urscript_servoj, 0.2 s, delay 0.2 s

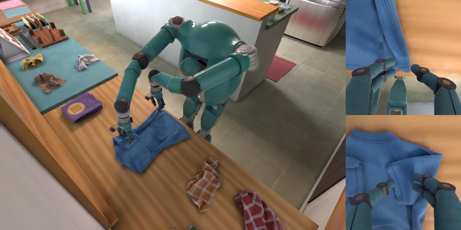R joints 84 15 -72 38 -101 73 -51, 609 -35 826, 11 4 -99, 1 -100 -4, 32, tips 0 -25 146, 12 24 147, -12 24 147. L joints 94 11 -93 91 -96 70 10, 323 -109 826, 1 0 -100, 0 -100 0, 28, tips 0 23 145, 12 -22 147, -12 -22 146. Torso joints 486. Base. Camera 885 624 1761, -46 -48 -74, -72 69 0
servoj([1.4593, 0.2568, -1.2616, 0.6580, -1.7714, 1.2723, -0.8902]) # right
rq_move(191) # right
set_thumb([0.000, -0.025, 0.146]) # right
set_index([0.012, 0.024, 0.147]) # right
set_middle([-0.012, 0.024, 0.147]) # right
servoj([1.6486, 0.1989, -1.6278, 1.5960, -1.6731, 1.2278, 0.1759]) # left
rq_move(198) # left
set_thumb([0.000, 0.023, 0.145]) # left
set_index([0.012, -0.022, 0.147]) # left
set_middle([-0.012, -0.022, 0.146]) # left
set_torso([0.486])
set_base([0.000, 0.000, 0.0000])

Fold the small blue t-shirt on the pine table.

servoj([1.4574, 0.2607, -1.2635, 0.6673, -1.7745, 1.2700, -0.8839]) # right
rq_move(192) # right
servoj([1.6354, 0.1951, -1.6390, 1.5890, -1.6867, 1.2171, 0.1751]) # left
set_thumb([0.000, 0.024, 0.145]) # left
set_index([0.012, -0.023, 0.147]) # left
